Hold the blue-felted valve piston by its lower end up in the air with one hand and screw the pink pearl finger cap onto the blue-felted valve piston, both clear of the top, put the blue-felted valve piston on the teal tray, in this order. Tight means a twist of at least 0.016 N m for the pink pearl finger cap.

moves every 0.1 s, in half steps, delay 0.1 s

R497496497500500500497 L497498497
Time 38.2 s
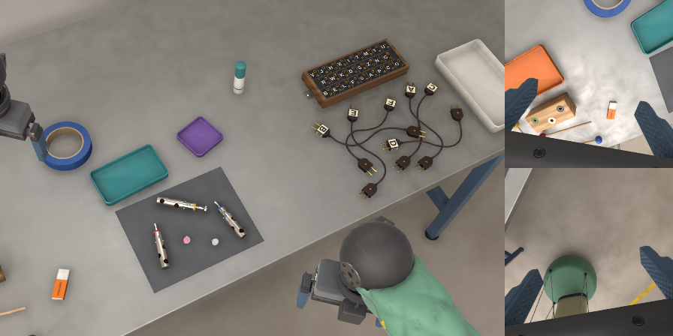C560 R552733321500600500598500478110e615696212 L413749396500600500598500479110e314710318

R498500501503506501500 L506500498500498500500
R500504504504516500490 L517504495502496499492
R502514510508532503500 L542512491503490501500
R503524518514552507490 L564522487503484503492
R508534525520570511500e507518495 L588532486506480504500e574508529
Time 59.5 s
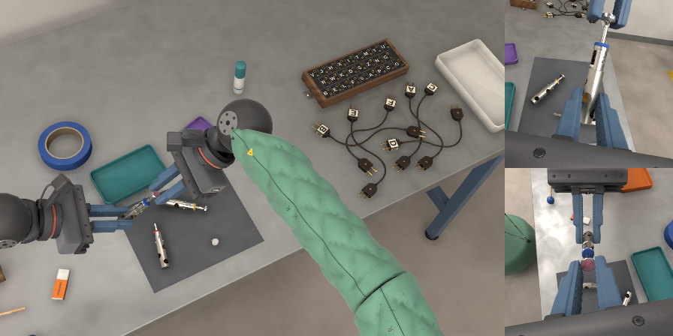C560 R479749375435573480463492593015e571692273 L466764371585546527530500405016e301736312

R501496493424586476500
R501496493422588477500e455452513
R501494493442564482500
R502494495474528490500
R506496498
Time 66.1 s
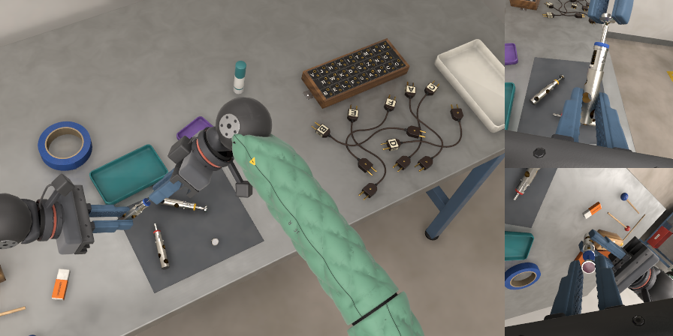C560 R478748375435573479475454415015e576720276 L466764371585546527530500405016e301736312

R503498497424586476500
R501496497424586476500e482454508
R501496497424586476500
R500496496424586476500
R502498495426584475500
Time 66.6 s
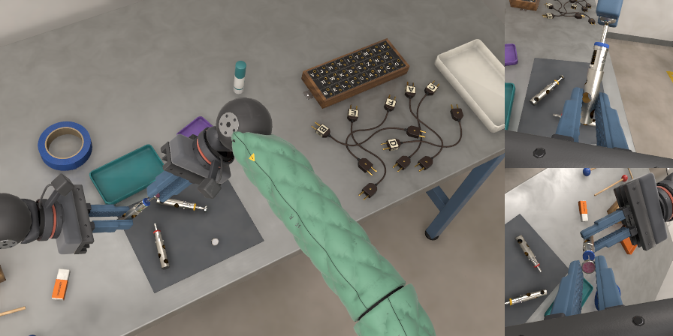C560 R478748375435573480424435507015e575707274 L466764371585545527530500405016e301736312

R503496497423588474500
R501498497422588475500e470454511
R501498497424586476500
R501496497424586476500
R503498497423588474500
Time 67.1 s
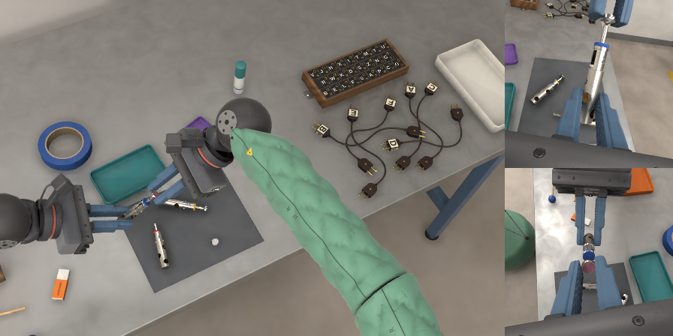C560 R478748375435573480459489590015e572693273 L466764371585546527530500405016e301736312

R503496497423588474500e459454511
R503496497424586476500
R501496497439568480508
R501496497469534489500
R503498497492510497500
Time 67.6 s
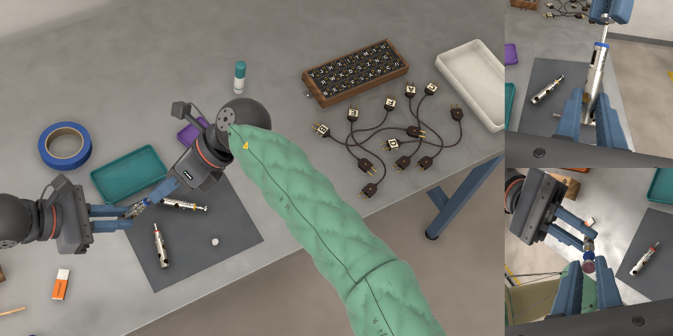C560 R478748375435573480536553577015e565678272 L466764371585546527530500405016e301736312

hold
hold
hold
hold
hold
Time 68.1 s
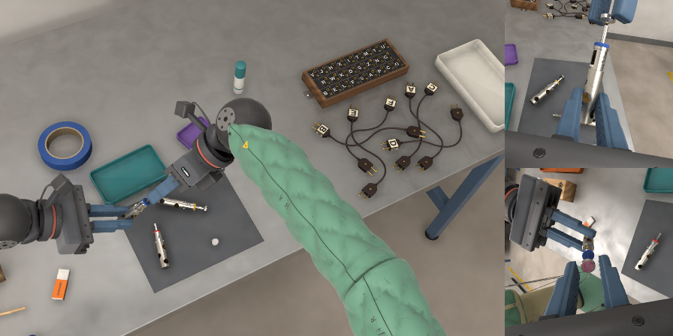C560 R478748375435574480540555574023e564677272 L466764371585545527530500405016e301736312

hold
R501496497
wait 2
R500496496533464510500
R498498496563426521500e512560519
R501498497576414524500
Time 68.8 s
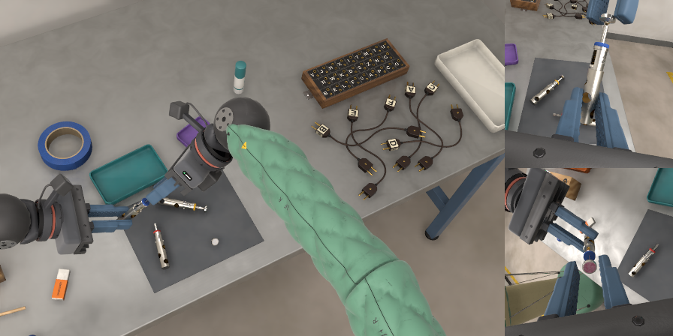C560 R478748375436574480522543588023e565679272 L466764371585545527530500405016e301736312

R502498499576414524500
R501498497578412523500
R500498496578412525500
R498496496576414524500e503564518
R498498496576414524500
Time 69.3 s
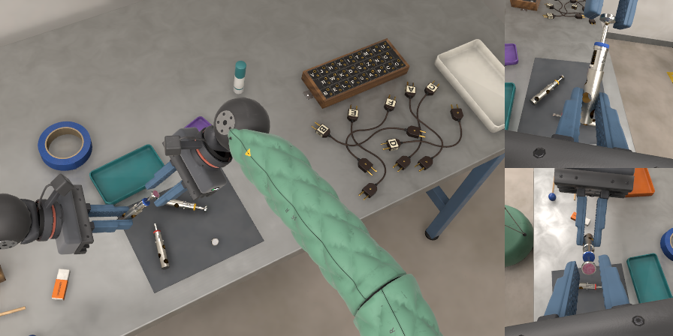C560 R478748375435574480443471577023e572695273 L466764371585545527530500405016e301736312

R501496497576414524500
R501498497574414525500
R501498497576412524500e490560522
R501498497576414524500
R500496496578412525500
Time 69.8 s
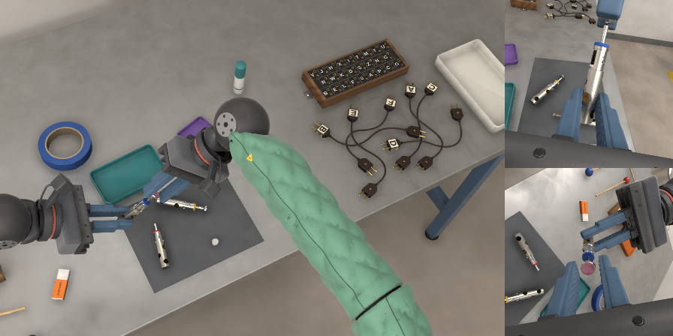C560 R478748375436574480429433480023e575710275 L466764371585545527530500405016e301736312

R500498496576414524500e489556516
R499498498576414524500
R499498498573416523500
R501498497570418522500
R501496497573416523500e481546517
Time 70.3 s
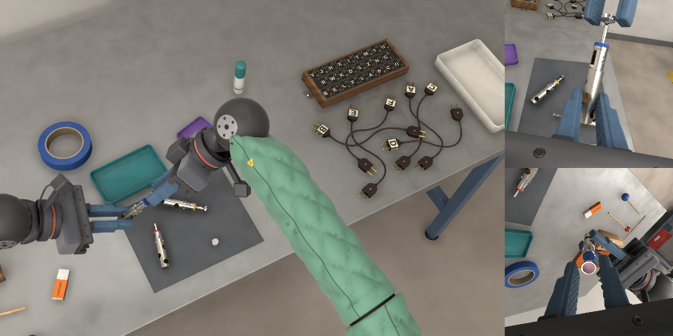C560 R477748375436574480492467406023e575723276 L466764371585545527530500405016e300736312

R500496496574416525500
R500496496573418523500
R501498497573416523500e479538516
R501498497572416521500
R501496497573418523500
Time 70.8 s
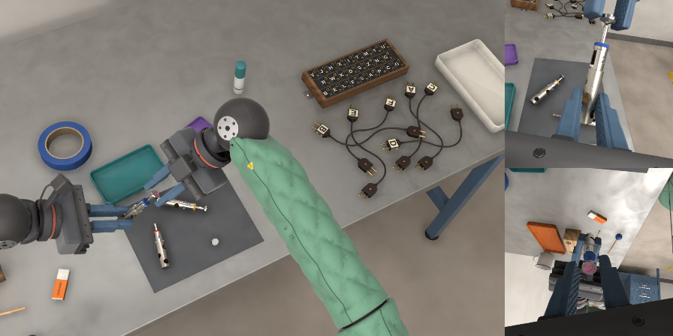C560 R478748375435574480563537432023e574733277 L466764371585545527530500405016e300736312

R501498497571418524500
R501498497573416523500
R498498496573418523500
R500498496557434517497e478524514
R503496497530466509500
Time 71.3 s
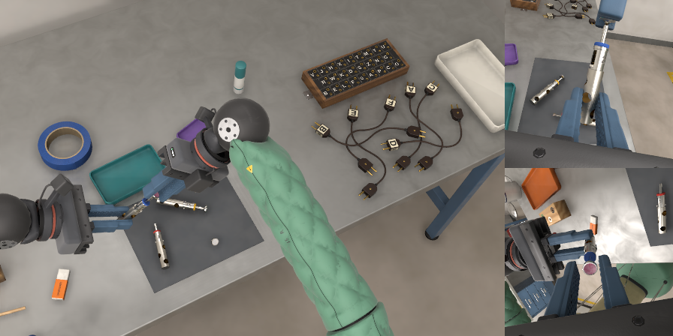C560 R477748375435573480568568527023e571743279 L466764371585545527530500405016e301736312

hold
hold
R501496497500500500497
hold
R501498497500500500497
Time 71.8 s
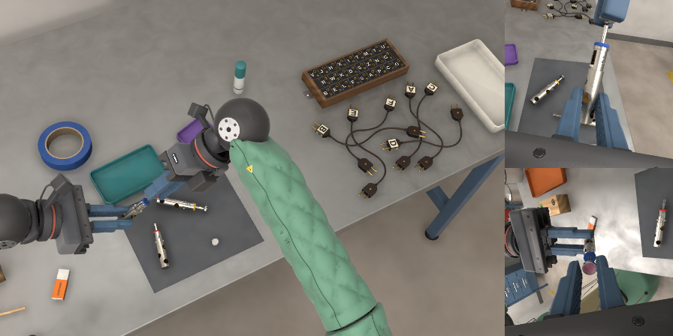C560 R477748375435574480564567538018e570744279 L466764371585545527530500405016e300736312

hold
R501496497500500500497
hold
R501496497487516495497
R500498496457548486497
R500496496435574480500
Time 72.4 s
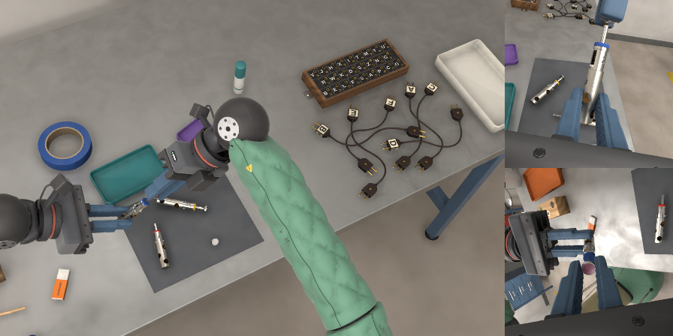C560 R477748375436574480569567525015e570744279 L466764371585545527530500405016e300736312

R501496497430582478497e498470505
R501496497427584477500
R501496497430582478500
R501498497427584477500e497468503
R501496497427582477500
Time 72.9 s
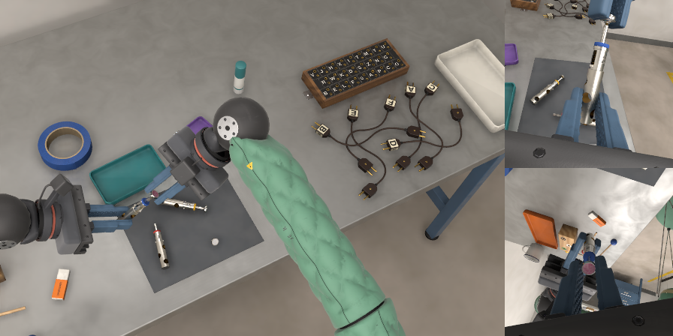C560 R477748375435574480563536431015e573735278 L466764371585545527530500405016e300736312

R501496497429584476500
R501496497427584477500
R501498497430582478500
R501498497430582478500e492464506
R501496497429582476500
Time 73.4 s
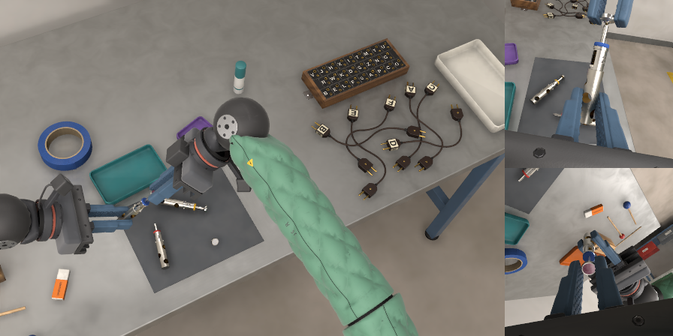C560 R477748375435573479500473404015e575725276 L466764371585545527531500405016e300736312

R500496496427584477500
R500498496424588476500
R501496497424588476500e483456507
R501498497424586476500
R501496497423588474500
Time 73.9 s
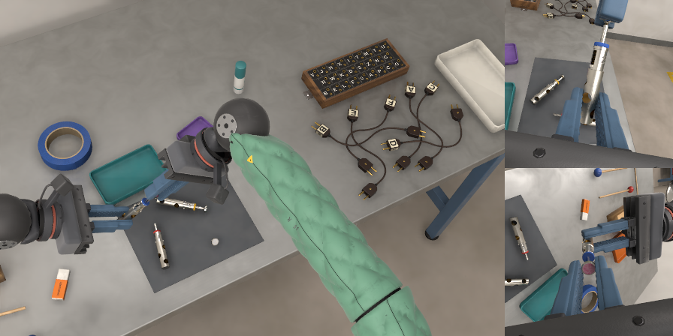C560 R477748375435573480429432481015e575712275 L466764371585545527530500405016e301736312

R501496497424588476500
R501498497422588477500
R503498497424586476500e474456509
R501496497423586474500
R501496497424586476500
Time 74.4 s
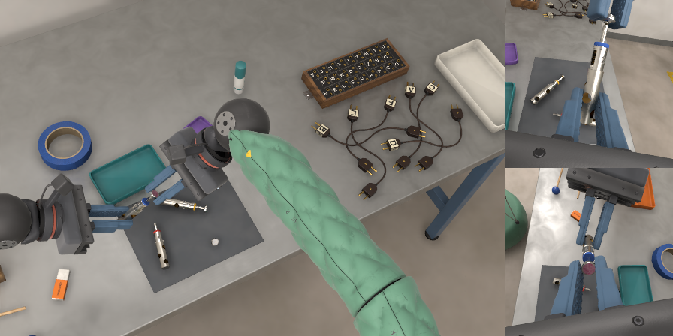C560 R477748375435573480445473579015e573698273 L466764371585546527530500405016e301736312

R501498497424588476500
R503498497423588474500e461450510
R503496497422588475500
R501496497427584477510
R501498497450556485508
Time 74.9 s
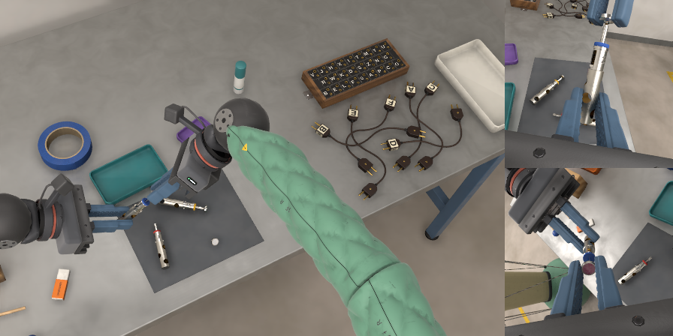C560 R477748375435573480523544587015e567682272 L466764371585546527530500405016e301736312

R503498497480522493500
hold
R503496497500500500500
hold
hold
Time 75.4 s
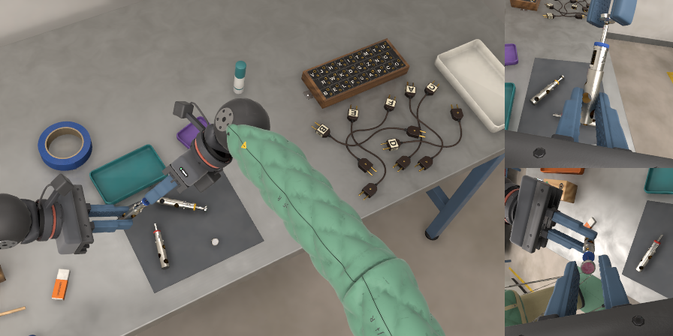C560 R477748375435573480540555573023e564678272 L466764371585545527530500405016e301736312

hold
R501498497533464510500
R501498497565426520500
R504498498576414524500e515570520
R504496498576414524500
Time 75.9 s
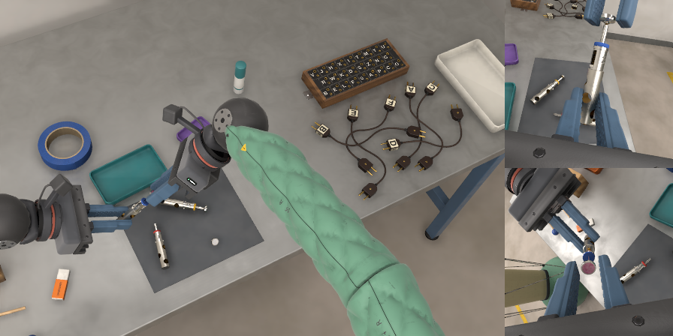C560 R477748375435574480504530595023e567684272 L466764371585545527530500405016e301736312

R500496496576414524500
R500498496576414524500
R498498496576414524500
R500498496578412523500e501562517
R501498497578412525500
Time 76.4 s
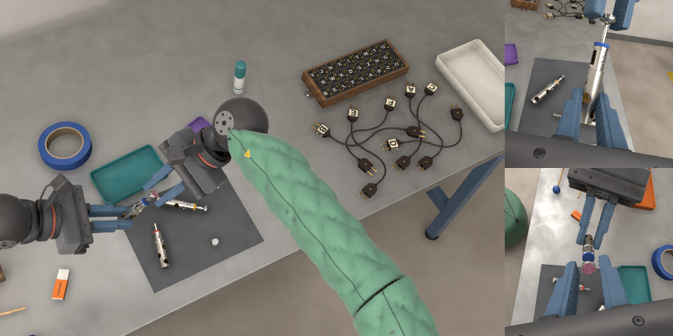C560 R477748375436574480434460563023e573699274 L466764371585545527530500405016e300736312

R501496497577412526500
R501498497576414524500
R501496497578412523500e490554517
R500496496578412525500
R498496496577412526500
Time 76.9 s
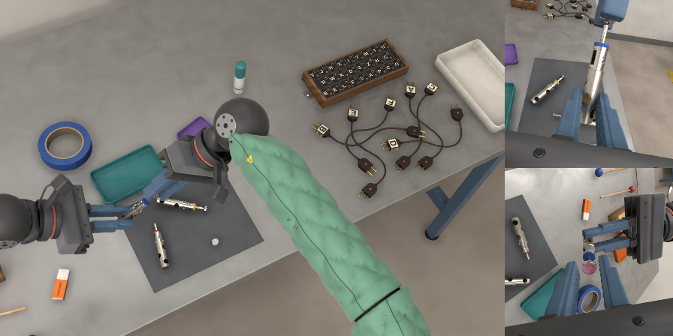C560 R477748375436574480437434460023e575713275 L466764371585545527530500405016e301736312

R501500497576414524500
R501498497575414522500e485548515
R501496497573416523500
R498496496570418522500
R501500497570418522500
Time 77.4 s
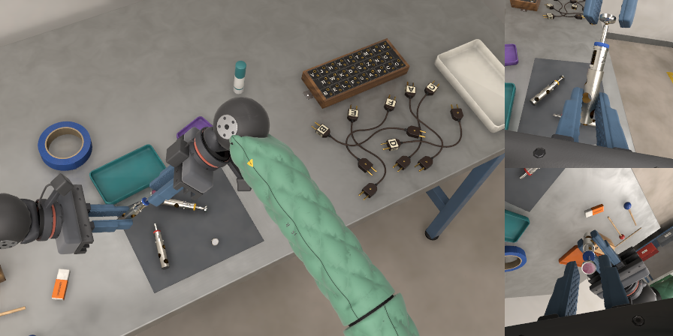C560 R477748375436574480509482402023e575725276 L466764371585545527530500405016e301736312

R501496497571418524500e480540515
R501496497573418523500
R501498497573416523500
R500496496573416523500
R500498496573416523500
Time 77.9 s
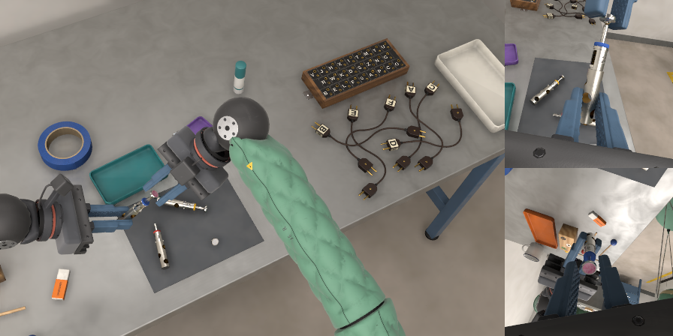C560 R477748375435574480571548448023e573735278 L466764371585545527530500405016e300736312

R501498497573416523500e476534515
R499498498573416523500
R501498497560432518497
R501496497530466509500
hold
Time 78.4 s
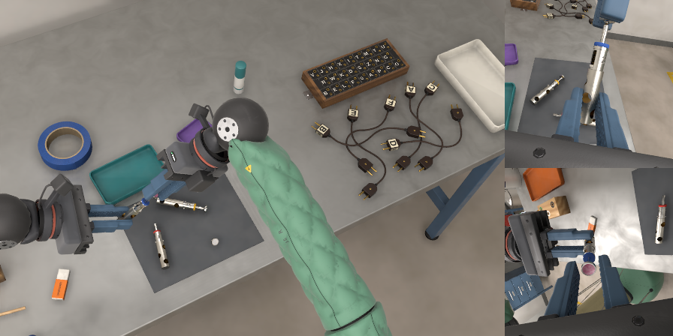C560 R477748375436574480565567536023e570744279 L466764371585545527530500405016e301736312

R500496496500500500497
R500498496500500500497
R503498497500500500497
R503498497500500500497
R501496497500500500497
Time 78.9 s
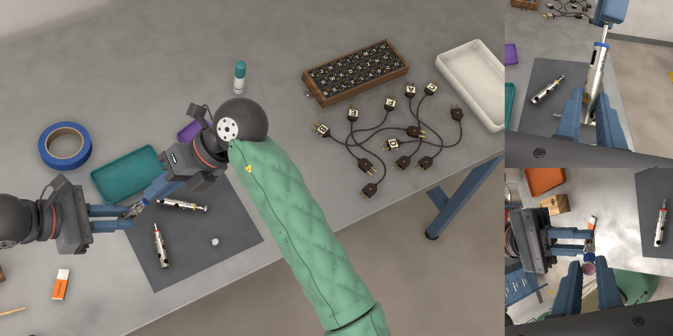C560 R477748375436574480564567538016e570745279 L466764371585545527530500405016e301736312

R501496497
R501496497500500500497
R501496497488516497497
R501496497458550488497
R503496497435574480500
R503496497430580478500e501468502
R501496497430582478500
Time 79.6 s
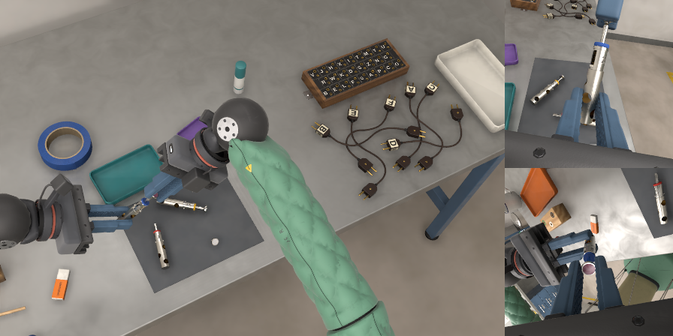C560 R477748375436574480576565496015e571742279 L466764371585545527530500405016e300736312

R501496497427584477500
R501496497427584477500
R501496497427584477500
R501496497427584477500e494464507
R503496497427584477500
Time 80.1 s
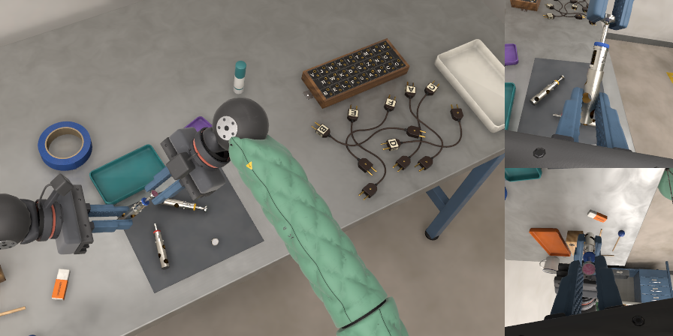C560 R477748375435574480546517413015e574732277 L466764371585545527531500405016e300736312

R503496497427584477500
R503498497427584477500
R501496497429582476500e488462507
R501496497426586475500
R501496497427586477500
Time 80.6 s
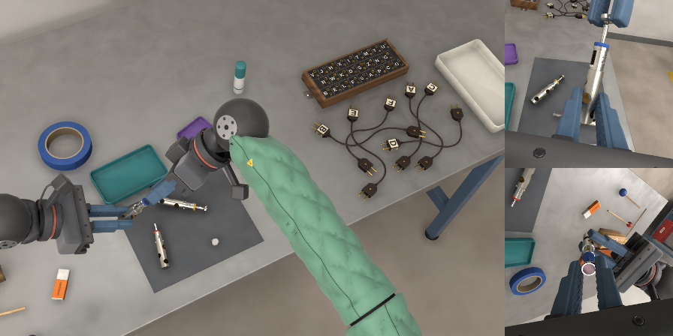C560 R477748375435574480468450420015e575720276 L466764371585546527530500405016e301736312

R501496497422588477500e485462506
R501496497422588477500
R501496497423588474500
R503498497424586476500e478458510
R503496497422588477500
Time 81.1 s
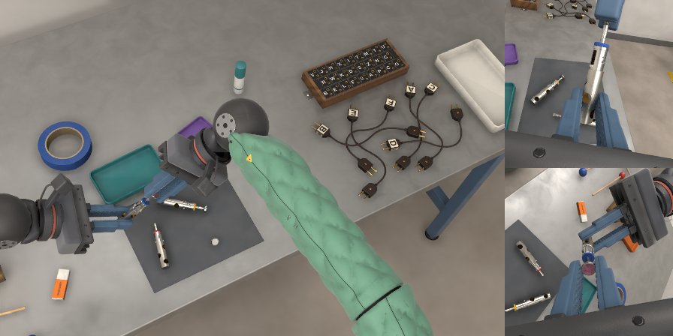C560 R477748375435574480424437514015e575708274 L466764371585545527530500405016e301736312

R501496497424586476500
R501496497425586473500
R502496499426586475500
R503496497424586476500e465454511
R503498497424586476500
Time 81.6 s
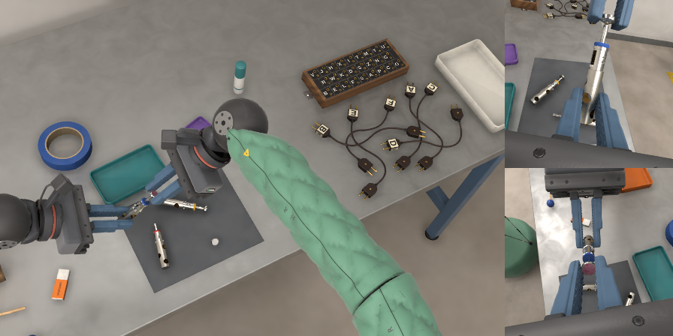C560 R477748375435574480466495594015e571693273 L466764371585545527530500405016e301736312

R501496497424586476500
R503496497427584477508
R504496498449558483500
R504496498480522493500
hold
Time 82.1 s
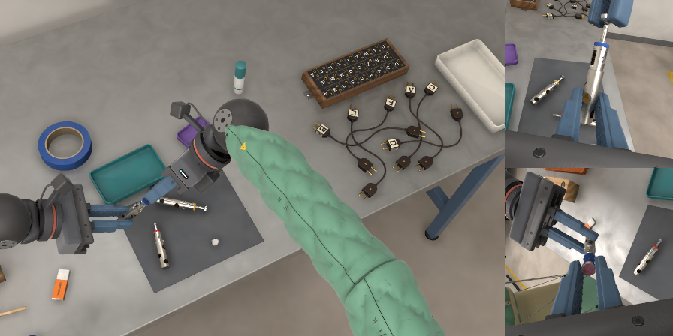C560 R477748375435574480538554575021e565679272 L466764371585545527530500405016e301736312

hold
hold
hold
R500498496533464510500
R500498496565426520500e512560519
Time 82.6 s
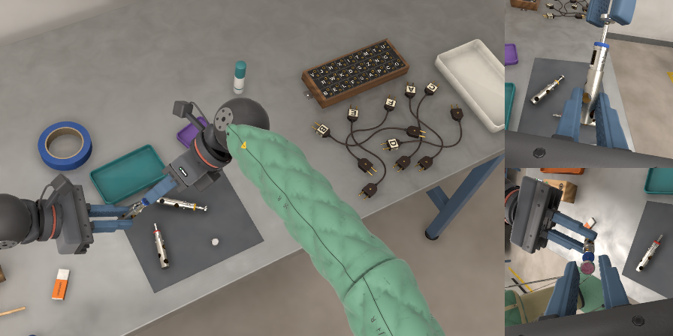C560 R477748375435573480540555573023e565679272 L466764371585545527530500405016e301736312

R503500497576412524500
R501496497576412524500
R501498497576414524500
R501496497578412525500e507566517
R500496496578412525500
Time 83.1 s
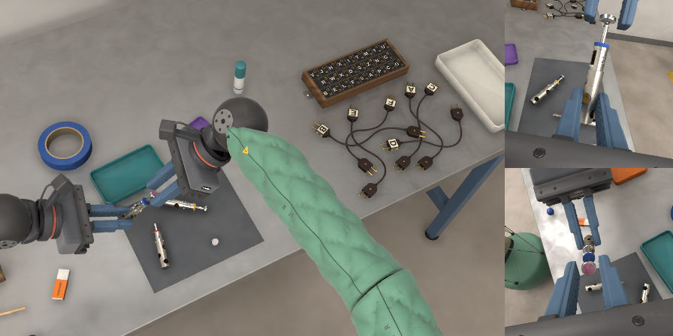C560 R477748375436574479464495593023e571693273 L466764371585545527530500405016e301736312

R500496496576414524500
R501500497576412524500
R501498497576414524500
R501498497576414524500e494558516
R500498496576414524500
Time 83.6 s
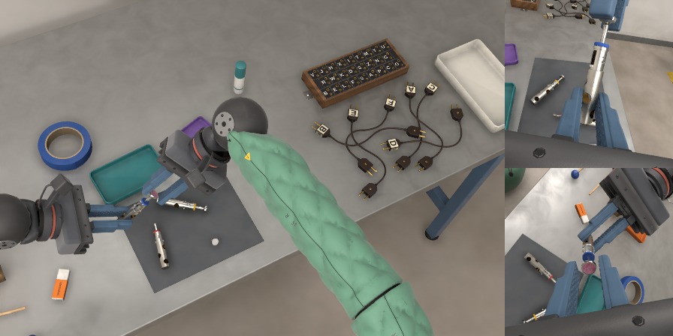C560 R477748375436574480423437513023e575708275 L466764371585545527530500405016e301736312

R498496496577412526500
R500496496577412526500e486554519
R501496497576414524500
R501496497575416522500
R499498498573416523500
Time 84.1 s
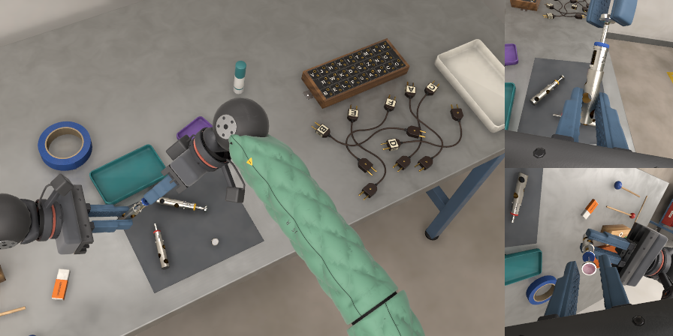C560 R477748375435574480469451419023e575720276 L466764371585545527530500405016e301736312

R499498498573416523500
R501498497573416523500e480544515 Le511510506
R502498495573416523500
R500496496571418524500
R501498497571418524500
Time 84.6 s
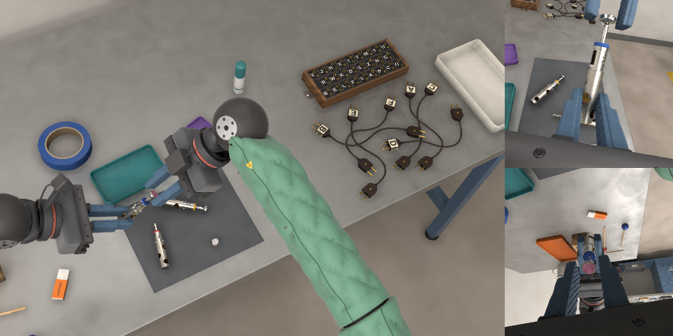C560 R477748375436574480547517413023e574732277 L466764371585545527530500405016e301736312

R502498499573416523500e478536514
R501498497573416523500
R498496496573416523500
R500496496575416522500
R501498497560434518497
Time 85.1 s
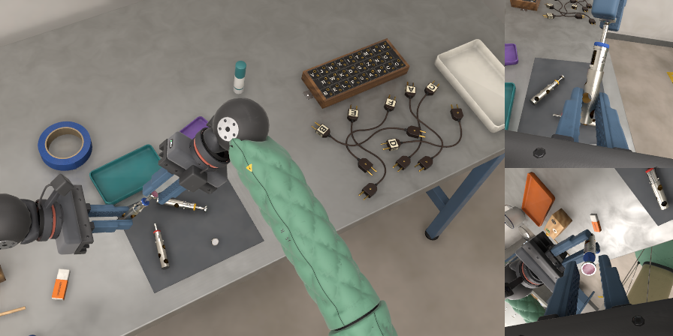C560 R477748375435573480575566498023e571742279 L466764371585545527530500405016e301737312

R501496497530466509500
R501496497507490501497
R501496497500500500497
R501498497500502500497
R503498497500500500497
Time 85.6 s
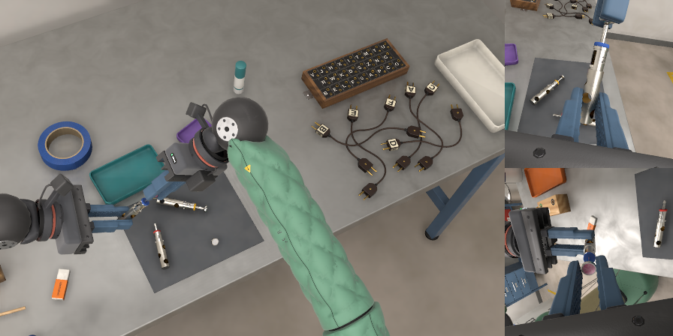C560 R477748375436574480564567538017e570745279 L466764371585545527530500405016e301737312

R503496497500500500497
hold
R501496497485516496497
R501496497458548488497e494484507
R501496497437574479500
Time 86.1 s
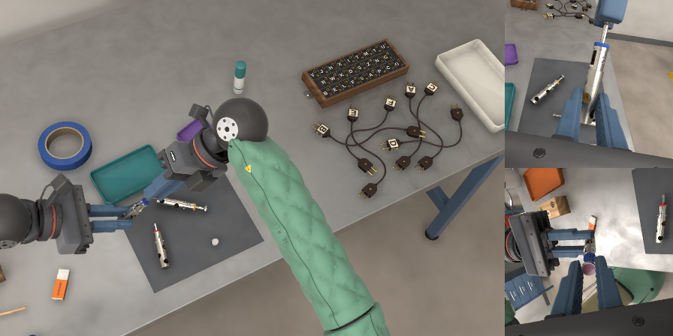C560 R477748375436574480569568526015e570745279 L466764371585545527530500405016e301737312

R502496495427582477497
R502496495428582479500e501470502
R501498497430584478500
R501496497427584477500
R501496497427584477500
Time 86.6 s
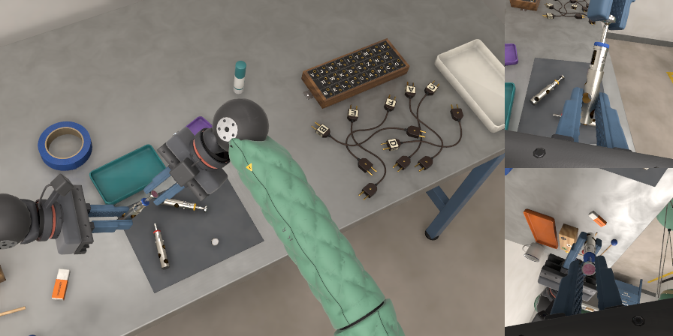C560 R477748375435574480563537431015e573736278 L466764371585545527530500405016e301737312

R501498497427584477500
R501496497427582477500e493464505 Le511508506
R501496497429582476500
R501496497429582476500
R501498497430582478500
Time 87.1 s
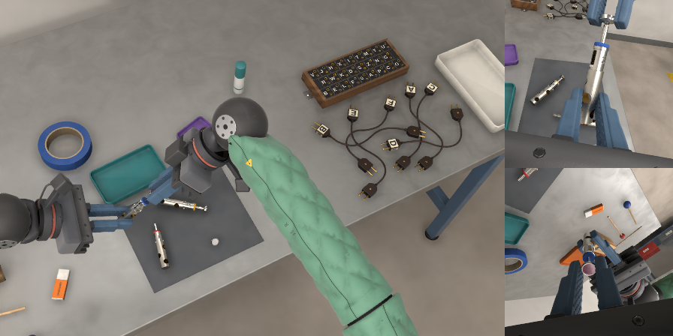C560 R477748375436574480492467406015e575725276 L466764371585545527531500405016e301737312

R501496497427584477500e489462505
R503496497427586477500
R501496497424588476500
R501496497422588477500
R501496497424586476500e480456509
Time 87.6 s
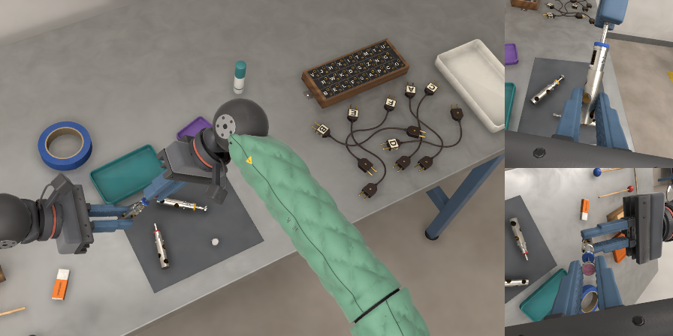C560 R477748375435573480429432482015e575714275 L466764371585546527531500405016e301737312

R501498497424586476500
R501496497424586476500
R503498497424586476500
R503496497423586474500e470454511
R504496498423588474500
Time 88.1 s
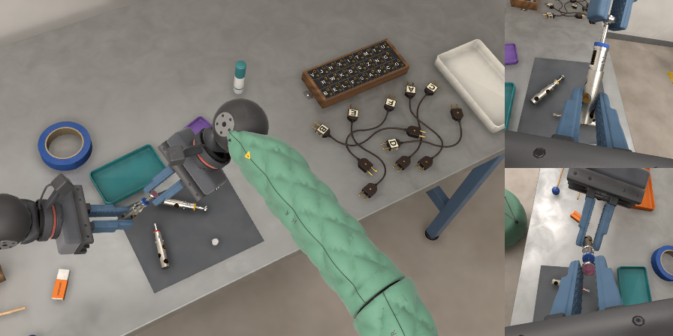C560 R477748375435573480445473579015e574700274 L466764371585546527530500405016e301737312

R501496497426586475500
R501498497424586476500e464456511
R503498497422586477500
R503496497426584475510
R503496497451556482508
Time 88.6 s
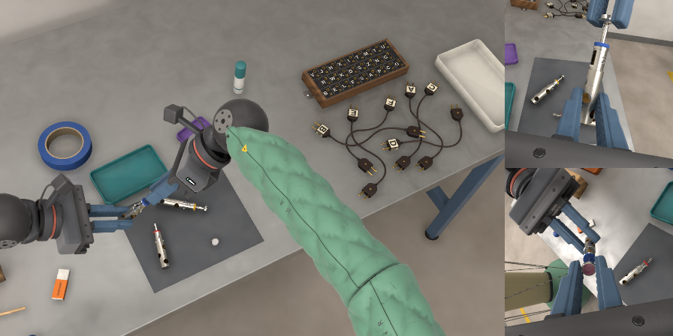C560 R477748375435573480523544587015e568684272 L466764371585546527530500405016e301737312

R501496497480522493500
hold
R504498498
hold
hold
